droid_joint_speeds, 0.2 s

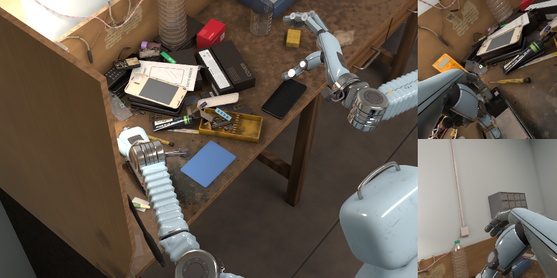R joints 136 93 -67 132 44 -98 125, 606 -239 1133, 81 26 -53, 52 -74 43, 108, tips 16 23 126, 25 155 127, 7 155 127, -11 156 122, -28 156 103. L joints 103 35 -46 48 66 -61 4, 850 32 786, -7 3 -100, -89 44 7, 68, tips 16 -47 128, 25 -131 127, 7 -131 127, -9 -63 72, -21 -61 62. Torso joints 123. Camera 79 683 2145, 39 -47 -79, -77 -64 0

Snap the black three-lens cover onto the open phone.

[0.00, 0.00, 0.00, 0.00, 0.00, 0.00, 0.00, 0.00, 0.000, 0.000, 0.000, 0.000, 0.000, 0.000, 0.000, 0.000, 0.000, 0.000, 0.000, 0.000, 0.000, 0.000, 0.000, -0.02, -0.01, 0.00, 0.00, -0.01, 0.02, 0.00, 0.37, 0.000, 0.000, 0.000, 0.000, 0.000, 0.000, 0.000, 0.000, 0.000, 0.000, 0.000, 0.000, 0.000, 0.000, 0.000, -0.001]
